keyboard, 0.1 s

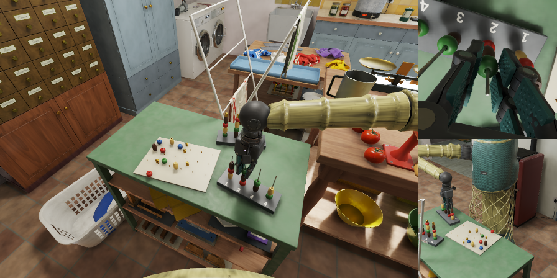R 129 564 455, 0 100 -1, -84 1 54, 21. Base. Head 0 43. Camera 681, 0 68 74, 100 0 0

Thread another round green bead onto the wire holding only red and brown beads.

> f3 z13
